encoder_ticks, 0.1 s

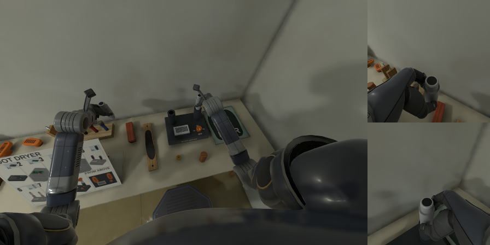R joints 42 22 -53 100 -6 -70 78, 572 -220 202, 44 34 -83, 62 -78 1, 28, tips 16 24 124, 23 68 125, 5 67 125, -10 43 56, -22 42 51. L joints 59 36 -63 105 15 -73 74, 568 274 261, 43 -39 -82, -68 -73 -1, 28, tips 16 -24 124, 23 -68 125, 6 -67 125, -10 -43 56, -22 -42 51. Torso joints 635. Base. Camera 101 -15 744, 55 -13 -83, -23 -97 0
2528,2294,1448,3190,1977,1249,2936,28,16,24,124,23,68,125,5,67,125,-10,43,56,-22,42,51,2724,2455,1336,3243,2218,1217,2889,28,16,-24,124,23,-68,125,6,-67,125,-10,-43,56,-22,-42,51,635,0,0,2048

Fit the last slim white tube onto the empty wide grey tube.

2526,2293,1447,3179,1976,1253,2939,13,17,58,112,22,50,119,5,51,118,-10,44,55,-22,42,51,2722,2458,1337,3242,2218,1216,2890,14,19,-57,111,21,-50,120,6,-51,118,-10,-42,56,-21,-41,51,634,0,0,2048
